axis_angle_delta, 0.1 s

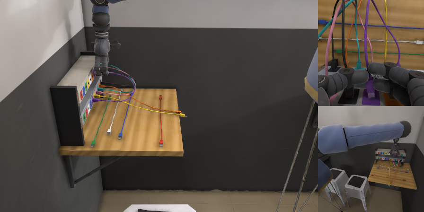R 865 -672 1060, 4 -1 -100, 2 100 -1, 2, tips 0 -15 158, 15 4 160, -15 15 161. Base. Camera 593 594 1557, 0 -88 -47, -100 -1 1

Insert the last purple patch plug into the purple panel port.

position: 0.2 -0.1 -0.1; rotation: -0.40 0.17 -0.90 0.8; gripper: 0.0; thumb: 0.0 0.4 -0.2; index: 0.0 -0.3 -0.2; middle: 0.0 -0.6 -0.2
base: 0.0 0.0 0.0
